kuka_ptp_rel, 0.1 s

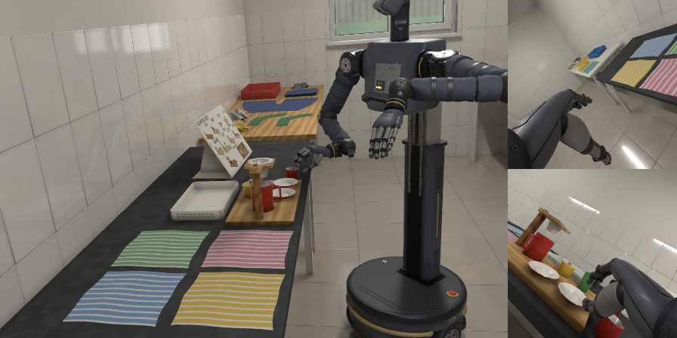R joints -3 39 -61 118 -72 -82 101, 407 -199 83, 72 -21 -66, 62 -24 75, 27, tips 15 26 124, 23 68 125, 6 68 125, -10 40 66, -21 39 59. L joints 74 72 -76 122 35 -78 78, 551 357 284, 24 10 -97, -88 -39 -26, 96, tips 15 12 123, 21 -104 125, 4 -106 126, -13 -106 122, -28 -104 102. Torso joints 766. Base. Camera 1585 1309 706, -50 -81 -31, -83 55 -8

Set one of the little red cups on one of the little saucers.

R: PTP_REL {A1 0.34, A2 2.21, A3 1.33, A4 3.02, A5 4.44, A6 0.92, A7 -2.64}
R: GRIP(35.7)
R: SET_thumb({thumb_x 0.0, thumb_y -1.2, thumb_z 0.0})
R: SET_index({index_x 0.0, index_y 1.5, index_z 0.0})
R: SET_middle({middle_x 0.0, middle_y 1.2, middle_z 0.0})
L: GRIP(95.5)
